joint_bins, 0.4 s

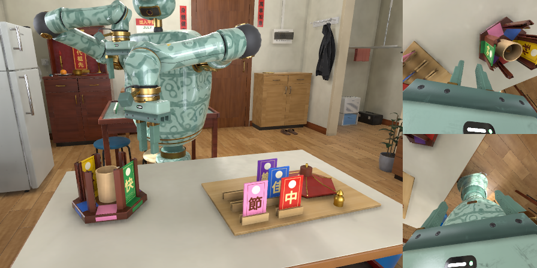R joints 119 15 -78 123 -101 114 -107, 285 -17 336, 0 0 -100, 0 -100 0, 110. L joints 110 46 -110 88 126 -94 62, 546 285 183, 1 -1 -100, -11 -99 0, 28. Torso joints 304. Base. Camera 1059 694 403, -86 -43 -28, -45 89 0

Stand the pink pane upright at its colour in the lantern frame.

128 128 128 128 128 128 128 255 117 172 140 128 121 117 43 65 128 128 128 128
